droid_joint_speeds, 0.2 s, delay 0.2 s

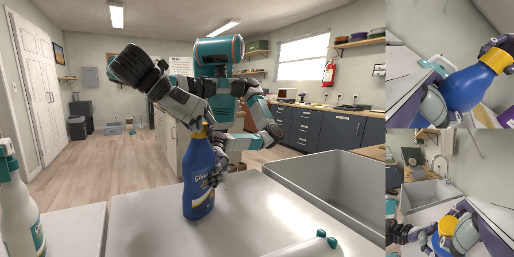R joints -59 117 59 75 151 -74 -30, 519 -317 253, -38 42 -82, 75 66 -1, 40, tips 16 19 122, 25 73 123, 5 75 122, -8 29 64, -17 31 56. L joints 52 -3 -82 88 -28 -57 160, 514 -306 125, 38 -91 -17, -93 -38 -1, 56, tips 15 -12 123, 20 -84 123, 4 -82 123, -13 -80 119, -28 -81 107. Torso joints 398. Camera 950 -499 368, -91 34 -24, 35 94 0

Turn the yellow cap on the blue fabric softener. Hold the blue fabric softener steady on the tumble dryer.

[-0.16, 0.32, 0.04, -0.46, 0.05, -0.53, -0.42, 0.74, 0.000, 0.000, 0.000, 0.000, 0.000, 0.000, 0.000, 0.000, 0.000, 0.000, 0.000, 0.000, 0.000, 0.000, 0.000, 0.00, 0.00, 0.00, 0.00, 0.00, 0.00, 0.00, 0.56, 0.000, 0.000, 0.000, 0.000, 0.000, 0.000, 0.000, 0.000, 0.000, 0.000, 0.000, 0.000, 0.000, 0.000, 0.000, 0.000]
